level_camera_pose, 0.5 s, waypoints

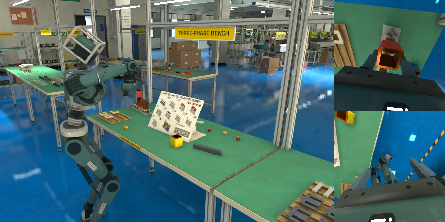R -201 382 1344, -1 100 1, -25 1 -97, 110. L -273 535 2290, 0 100 -1, 85 1 53, 59. Base. Camera 1506, 0 30 95, 100 0 0
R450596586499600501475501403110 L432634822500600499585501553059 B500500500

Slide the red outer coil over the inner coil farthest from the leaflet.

L432651822500600499585501553052
